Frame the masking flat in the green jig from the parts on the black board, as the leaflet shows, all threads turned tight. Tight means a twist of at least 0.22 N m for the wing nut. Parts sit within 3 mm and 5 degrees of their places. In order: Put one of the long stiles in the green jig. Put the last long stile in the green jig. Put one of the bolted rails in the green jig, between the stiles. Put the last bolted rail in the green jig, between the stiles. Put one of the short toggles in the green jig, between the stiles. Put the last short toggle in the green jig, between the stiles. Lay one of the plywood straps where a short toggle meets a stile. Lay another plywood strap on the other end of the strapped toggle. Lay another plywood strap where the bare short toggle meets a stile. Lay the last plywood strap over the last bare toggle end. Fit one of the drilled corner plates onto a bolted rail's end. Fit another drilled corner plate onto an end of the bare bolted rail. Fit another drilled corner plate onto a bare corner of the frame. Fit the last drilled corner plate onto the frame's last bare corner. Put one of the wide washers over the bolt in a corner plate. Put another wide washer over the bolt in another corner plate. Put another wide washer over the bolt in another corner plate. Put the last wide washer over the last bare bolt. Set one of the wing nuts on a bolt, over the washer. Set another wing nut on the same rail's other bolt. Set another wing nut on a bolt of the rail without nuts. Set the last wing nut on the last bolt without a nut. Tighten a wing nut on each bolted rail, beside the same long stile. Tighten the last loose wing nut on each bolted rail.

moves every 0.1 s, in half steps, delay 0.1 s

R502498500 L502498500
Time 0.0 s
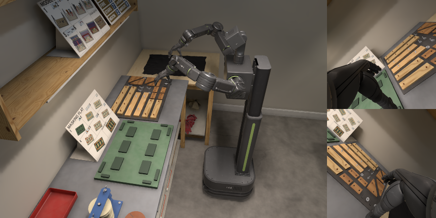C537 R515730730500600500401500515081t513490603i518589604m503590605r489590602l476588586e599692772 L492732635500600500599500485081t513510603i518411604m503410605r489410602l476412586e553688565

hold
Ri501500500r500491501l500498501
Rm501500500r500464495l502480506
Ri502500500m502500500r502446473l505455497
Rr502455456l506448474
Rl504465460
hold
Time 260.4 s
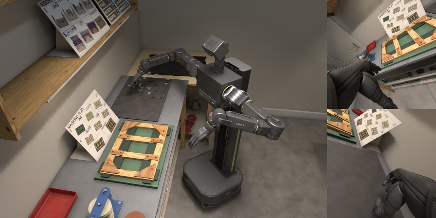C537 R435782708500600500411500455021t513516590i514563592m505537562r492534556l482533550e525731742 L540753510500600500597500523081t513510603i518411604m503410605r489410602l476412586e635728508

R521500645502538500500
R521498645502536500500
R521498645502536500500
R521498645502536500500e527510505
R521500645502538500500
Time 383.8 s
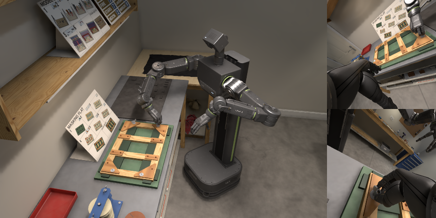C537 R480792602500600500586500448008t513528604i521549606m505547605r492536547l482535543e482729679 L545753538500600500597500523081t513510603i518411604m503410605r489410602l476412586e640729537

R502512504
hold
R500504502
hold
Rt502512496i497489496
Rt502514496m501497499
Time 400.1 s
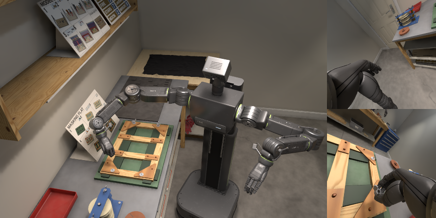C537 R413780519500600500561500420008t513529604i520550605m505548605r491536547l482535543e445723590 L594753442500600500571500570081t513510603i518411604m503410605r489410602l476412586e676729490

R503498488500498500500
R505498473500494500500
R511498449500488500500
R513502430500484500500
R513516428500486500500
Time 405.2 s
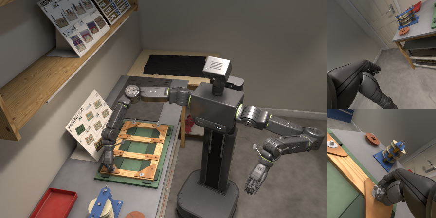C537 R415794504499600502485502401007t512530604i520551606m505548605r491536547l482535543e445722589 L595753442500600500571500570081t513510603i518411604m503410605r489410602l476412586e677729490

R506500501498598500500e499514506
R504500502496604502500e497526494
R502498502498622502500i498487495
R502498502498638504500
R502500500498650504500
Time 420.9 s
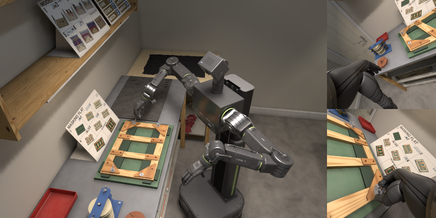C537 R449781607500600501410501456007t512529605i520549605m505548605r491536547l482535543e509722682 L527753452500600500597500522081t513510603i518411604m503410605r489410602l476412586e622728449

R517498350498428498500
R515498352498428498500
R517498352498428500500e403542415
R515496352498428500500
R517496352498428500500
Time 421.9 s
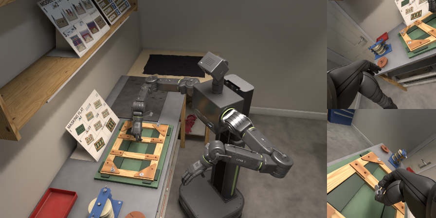C537 R454780547501600501489501401007t512529605i520549605m505548605r491536547l482535543e472738645 L527753452500600500597500522081t513510603i518411604m503410605r489410602l476412586e622729449

R517498352498428500500
R515498354498428500500t503516495i498492497
R515496352498430500500
R517498352498430500500
R516498378498442500500e523484333
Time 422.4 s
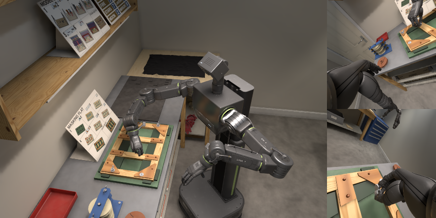C537 R456780517501600502539501408007t513529605i520549605m505548605r491536547l482535543e465741612 L527753451500600500597500522081t513510603i518411604m503410605r489410602l476412586e622729449

R512498422496462500500
hold
hold
hold
hold
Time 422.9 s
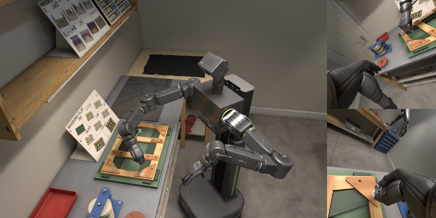C537 R458780504501600500558500418007t513529605i520550606m505548605r491536547l482535543e468739590 L528753451500600500597500522081t513510603i518411604m503410605r489410602l476412586e623729449

R505512467500484502500e516484442
R508524439500470502500e539480390
R508534439500470502500t501515494e547486391
R506536463e533496426
R503528490e517506468
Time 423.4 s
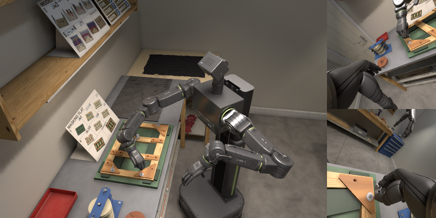C537 R458784495500600501568500427007t513529605i520550606m505548605r491536547l482535543e472737578 L528753451500600500597500522081t513510603i518411604m503410605r489410602l476412586e623729449

hold
hold
hold
hold
hold
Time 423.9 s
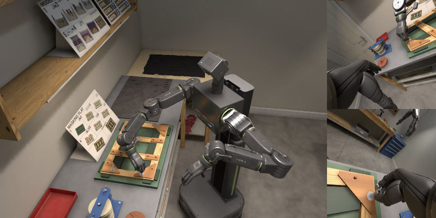C537 R458787495500600500569500428007t513529604i520550606m505548605r491536547l482535543e474738575 L527753451500600500597500522081t513510603i518411604m503410605r489410602l476412586e623729449

hold
hold
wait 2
Rt500515495i498490497
R502500504
R505504506
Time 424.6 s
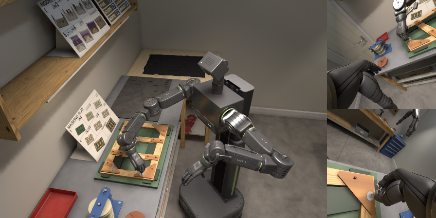C537 R458787495500600500569500428007t513529604i520550606m505548605r491536547l482535543e474738575 L528753451500600500597500522081t513510603i518411604m503410605r489410602l476412586e623729449

R505508508
R503510506
R503512506
R502512504
R502514504
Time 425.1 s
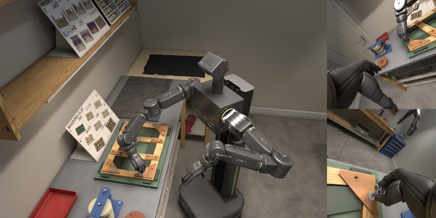C537 R459788495500600500569500428007t512529604i520549606m505548605r491536547l482535543e474739576 L528753451500600500597500522081t513510603i518411604m503410605r489410602l476412586e623729449

R502514504
R502514504
R502514504
R500514502
R500512502
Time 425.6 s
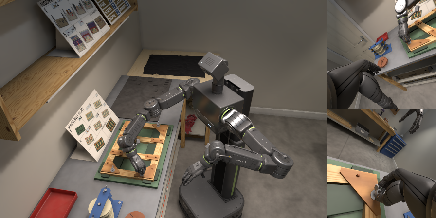C537 R459792495500600500569500428007t512529604i520549606m505548605r491536547l482535543e475740576 L528753451500600500597500522081t513510603i518411604m503410605r489410602l476412586e623729449

R500512502
R502508504
hold
hold
R502500504500504500500
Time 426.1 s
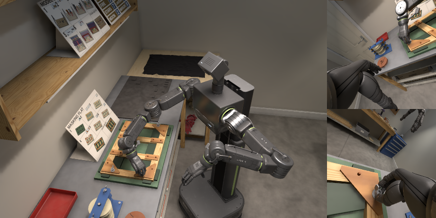C537 R459794495500600500569500428007t512529605i520549606m505548605r491536547l482535543e475742575 L528753451500600500597500522081t513510603i518411604m503410605r489410602l476412586e623729449

R502500504500524500500
R502500504500550500500
R500500504500586500500e462488580
R500500504498612500500t504515495m500494498
R503500506498626500500
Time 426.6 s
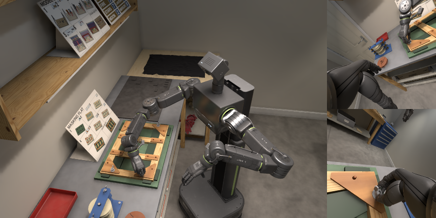C537 R459794495499600502543502410007t509529604i520549606m505549605r491536547l482535543e472742582 L528753451500600500597500522081t513510603i518411604m503410605r489410602l476412586e623729449

R505500506496626498500
R506498503496628498500
R506500503496634498500t507514495i498490496
R504498502496642500500
R504498502496648502500
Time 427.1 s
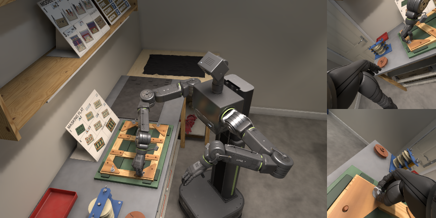C537 R459794496501600502456503410006t509530604i520549606m505549606r491536547l482535543e467732590 L527753451500600500597500522081t513510603i518411604m503410605r489410602l476412586e623728449

R504498500496652504500t508513496m500493497e539492406
R502500500498656504500e558464378
R502500500500650504500e577440364 Le498498498
R502498502502628504500t509514495e586438371
R502496500502598504500e582450395
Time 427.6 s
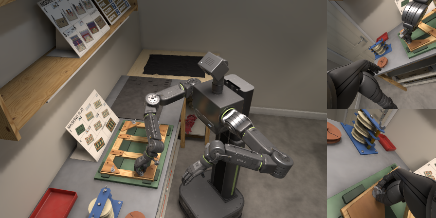C537 R459794496502600500400502494006t510530604i521549605m506548605r491536547l482535543e475727572 L528753452500600500597500522081t513510603i518411604m503410605r489410602l476412586e622729449

R500496500500560504500
hold
hold
hold
hold
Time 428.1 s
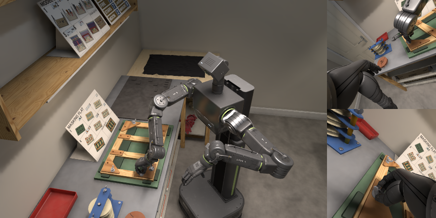C537 R459794495500600500404500528007t511529604i521549606m505547605r491536547l482535543e485721560 L528753451500600500597500522081t513510603i518411604m503410605r489410602l476412586e622729449

Rt508514495m499496498
Rt504506498i499496498m500498499
Rt500499500i500501500m500501500
hold
Rt500499500i500502500m500502500
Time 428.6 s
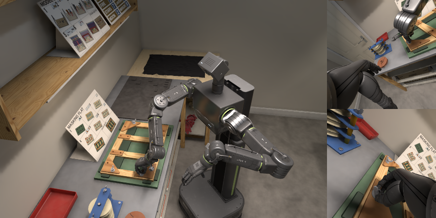C537 R459794495500600500404500528009t511527604i521550605m505548605r491536547l482535543e485721559 L528753451500600500597500522081t513510603i518411604m503410605r489410602l476412586e622729449

R502498502t501498500i500502500m500503500
Rt501496500i500504500m500504500
Rt502490500i500509500m500511500r500498502l500500502
Rt501493500i499508500r501497503l500499503
Rt501496500m500507500r500498505l501498505
Rm500502500l500499503
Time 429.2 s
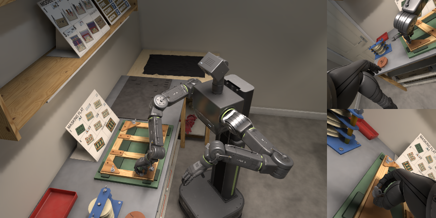C537 R459794495500600500404500528026t512519605i521558605m505558605r491534549l481534544e485721559 L528753451500600500597500522081t513510603i518411604m503410605r489410602l476412586e622729449

Rr500500503
Rl500500501
R500486502r500500502l501500501e506486497
R500466504e506470497
R495444515500488500500r500500502l500500501e486456523
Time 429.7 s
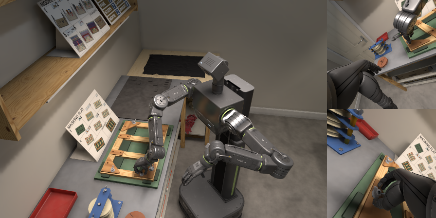C537 R459793495500600500404500528029t512519605i520560606m505560605r492533554l482533548e485720559 L527753451500600500597500522081t513510603i518411604m503410605r489410602l476412586e622729449

R491430531500472500500l500500501e461452556
R483438552500452500500l500500501e437460591
R476458565500438500500l500500501
R471478573500430500500
R471490575500426500500
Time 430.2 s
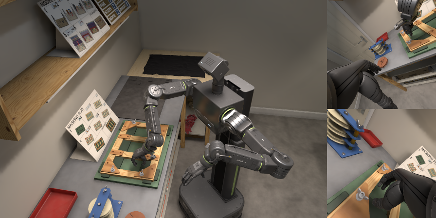C537 R456782503500600500400500502029t512519605i520560606m505560605r492533555l482533549e477711572 L528753451500600500597500522081t513510603i518411604m503410605r489410602l476412586e622729449

R474496577500424500500l501500501
R474498579500424498500e463484628
R474500579500424498500e472488625
R472500579500424498500e480494625
R472498579500424500500e488498618
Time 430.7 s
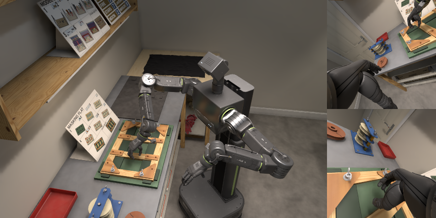C537 R450782518500600500413500450029t512519605i520560606m505560605r492533555l482533550e468707597 L528753451500600500597500522081t513510603i518411604m503410605r489410602l476412586e623729449

R472498577500424500500e493508613
R472498577500426498500e499516607
R471500573500428498500e502526598
R474498565498438500500e502536582
R479498550498450500500e502536562
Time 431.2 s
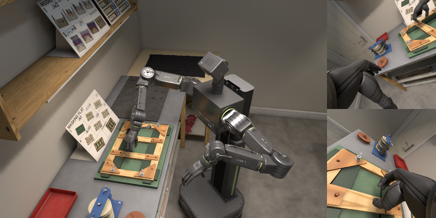C537 R445782533500600501450501413029t512519605i520560606m505560605r492533555l482533550e467709620 L528753451500600500597500522081t513510603i518411604m503410605r489410602l476412586e623729449

R487498533498468500500
hold
hold
R500500504500498500500
hold
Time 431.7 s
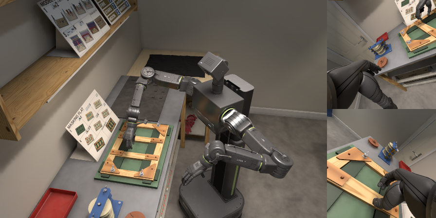C537 R442782538500600500467500406029t512519605i520560606m505560605r492533555l482533550e467713629 L527753451500600500597500522081t513510603i518411604m503410605r489410602l476412586e623729449

hold
R502498502
L502496502
R502490502e500490496 L502490502e498488500
R502476502e500476496 L502476502e498474500
R502458502e500462498 L502460502e498458498
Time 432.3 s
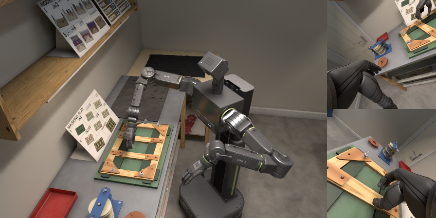C537 R442781538500600500467500406029t512519605i520560606m505560605r492533555l482533550e467713629 L528752451500600500597500522081t513510603i518411604m503410605r489410602l476412586e622729449

R502444502e500452500 L502444504e496446498
R500436502e500448500 L502436504e496440498
R500438502e500446500 L500438504e496440498
R500442502e500446498 L500442502e498442498
R502448502e500448498 L500448502e498444500
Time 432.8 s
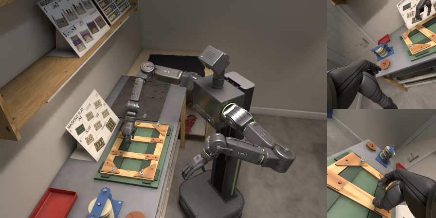C537 R442770538500600500467500406029t512519605i520560606m505560605r492533555l482533550e467704629 L528741451500600500597500522081t513510603i518411604m503410605r489410602l476412586e622719449

R502448502e500450498 L502448502e500444500
R502450502e500452498 L502450502e500446500
R502452502e500454498 L502450502e498450500
R500454502e500456498 L502454502e498454498
R502456502e498458498 L502456502e498456498
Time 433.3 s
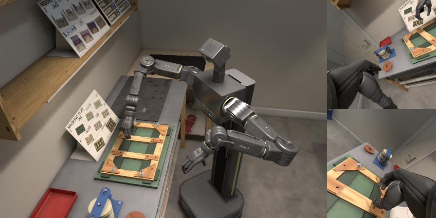C537 R442760538500600500467500406029t512519605i520560606m505560605r492533555l482533550e467693629 L528731451500600500597500522081t513510603i518411604m503410605r489410602l476412586e622708449

R500452502e498454498 L502452504e498450500
R502446504e498448498 L500444504e498442500
R502446504e500444496 L500444504e500440500
R502454504e498450496 L502454502e500446500
R502470502e497464494 L502472502e500462498
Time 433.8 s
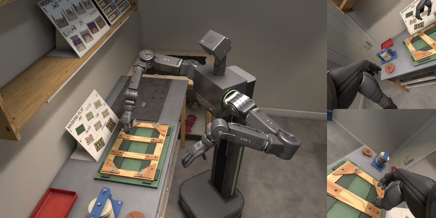C537 R442750538500600500467500406029t512519605i520560606m505560605r492533555l482533550e467683630 L527721451500600500597500522081t513510603i518411604m503410605r489410602l476412586e622699449

L502486502
hold
hold
hold
B501501496
B504505487
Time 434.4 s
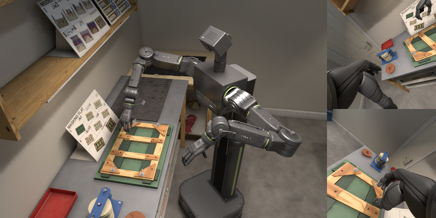C537 R442747538500600500467500406029t512519605i520560606m505560605r492533555l482533550e467678629 L527719451500600500597500522081t513510603i518411604m503410605r489410602l476412586e623694449

B507511475
B511516462
B515520450
B519524441
R500500500 B521527433
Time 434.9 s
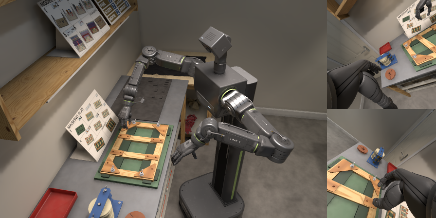C537 R438747546500600500457500410029t512519605i520560606m505560605r492533555l482533550e472679633 L514718451500600500599500512081t513510603i518411604m503410605r489410602l476412586e607694438

B523529427
B524530423
B525530422
B524530423
B523529426
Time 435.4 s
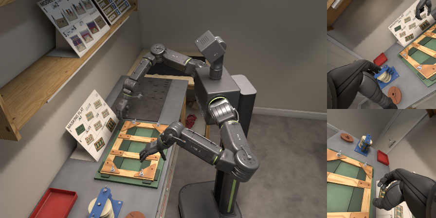C537 R431747566500600500435500424029t512519605i520560606m505560605r492533555l482533550e487679641 L478718454500600500599500485081t513510603i518411604m503410605r489410602l476412586e565694417

B521527432
B519524439
B516520449
B512516460
B508512472
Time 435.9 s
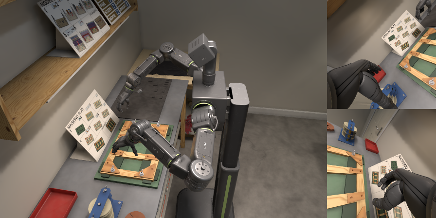C537 R429747585500600500418500442029t512519605i520560606m505560605r492533555l482533550e502678645 L448719465500600500592500462081t513510603i518411604m503410605r489410602l476412586e524694409

B504507484
hold
hold
hold
hold
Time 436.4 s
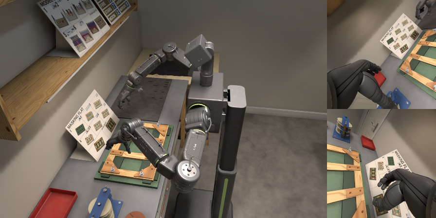C537 R430747590500600500415500447029t512519605i520560606m505560605r492533555l482533550e506678645 L442718469500600500590500457081t513510603i518411604m503410605r489410602l476412586e515695408

hold
hold
hold
hold
hold
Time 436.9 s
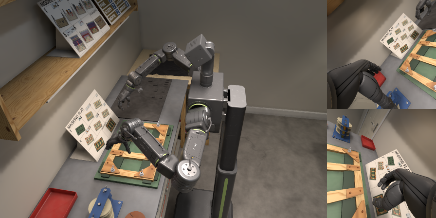C537 R430747590500600500415500447029t512519605i520560606m505560605r492533555l482533550e506678645 L442718469500600500590500457081t513510603i518411604m503410605r489410602l476412586e515694408

hold
hold
Rt500487500i499497500m498497501r500497499l501498499
Rt500486500i499494499m498494498
Rt500487500i499494499m499494498
Ri499494499m500494498r500498500l501498500
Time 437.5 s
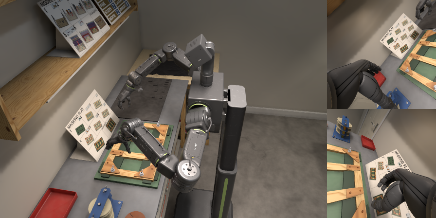C537 R430747590500600500415500447035t512511605i519558605m504558606r492531555l483532549e506678645 L442718469500600500590500457081t513510603i518411604m503410605r489410602l476412586e515694408

Ri499494498m500494497r500498500
Ri499494498m500494497
Ri500494498m500494497r500498501l501499501
Ri500494498m500494497
Ri500494498m500494497r500499501
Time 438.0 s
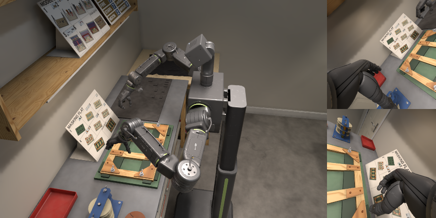C537 R430747590500600500415500447031t512505605i518548603m504548601r492529555l483529550e506678645 L442718469500600500590500457081t513510603i518411604m503410605r489410602l476412586e515694408

Ri499494498m500495497
Ri499494497m500495497
Ri499494497m500495496
Ri500494497m501495496
Ri500494497m501495496
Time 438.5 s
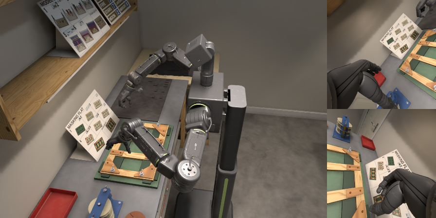C537 R430747590500600500415500447023t512504605i517539599m504540596r492528556l484529550e506678645 L442718469500600500590500457081t513510603i518411604m503410605r489410602l476412586e515694408

Ri500496497m500495496 Lt500489501m500512501r500507501l500508504
Rm500496496 Li501510503m500514501r499514503l498511505
Rt500499500i499499498m500496496 Lt500488501i502514504m499513502r498515502l497513506
Rm500496496 Lt500493500i503515503m499514499r497515501l497513504
Ri499499499m500496496 Li501515502m500514498r499515500l498513503
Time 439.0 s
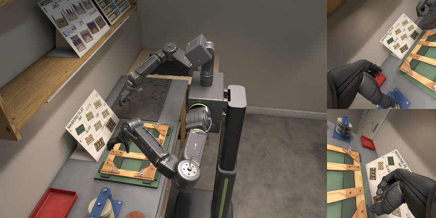C537 R430747590500600500415500447017t512504605i517533595m504533590r492528556l484529550e506678645 L442718469500600500590500457066t513500605i519418607m503423606r489422604l475422591e515694408

Rm500496495 Li500515501m501514498r500514499l499513502
Rt500499500m500496495 Li499515500m501513497r501514498l501513501
Rm500496495 Li499515499m501513496r501514497l503512500
Rm500497495 Li499514498m500513495r502513496l504512499
Li498514497m500512494r502513495l504511498
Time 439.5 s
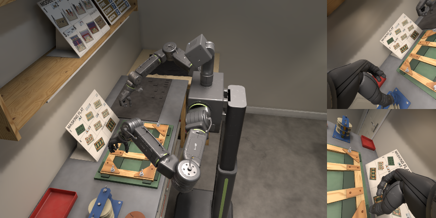C537 R430747590500600500415500447014t512503605i516532594m504527583r492528556l484529550e506678645 L442718469500600500590500457040t513496605i519442608m504444603r488443603l474442594e515694408

Rt500501500m500499497 Li499510497m500511493r502512494l504511497
Rm500499497 Li499507498m501511493r502512494l505511497
Li500504498m501510492r502511493l505510496
Rt500501500m500500498 Li500504498m500509492r501510492l504510495
Rm500500498 Lm500509491r501510492l504510494
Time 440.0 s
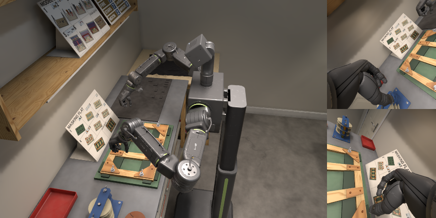C537 R430747590500600500415500447013t512503605i516532594m504525578r492528556l484529550e506678645 L442718469500600500590500457024t513495605i518457605m504461593r491462594l481459590e515694408

Li500503498m500508491r500509491l503509494
Rm500500498 L504498502i499503498m500507491r501508491l503506495
L504498504i499503498m500506491r501508490l502504496
Rm500500498 Li499503498m500503493r501505492l502502496
Li500502498m500501494r501503493l502502497
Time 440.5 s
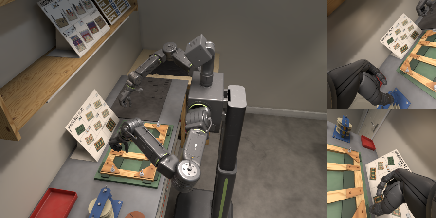C537 R430747590500600500415500447012t512504605i516532594m504525575r492528556l484529550e506678645 L442718469500600500590500457015t513495605i517462601m504473579r492476581l484472582e515694408

Rm500501498 Li500502498m500500495r500501495l502501497
Li500502498m500500496r500501495l502501497
Rm500501498 Li500502498m500499496r500500495l502500497
Rm500501496 L502500502i500502497m500499496r500500495l502500497
R504506504502496498500 L495514511498504498500m500499496r500500496l502500497
R505516510504490496500m500501496 L486532523497508494500i500502497m500499496r500499496l502501496
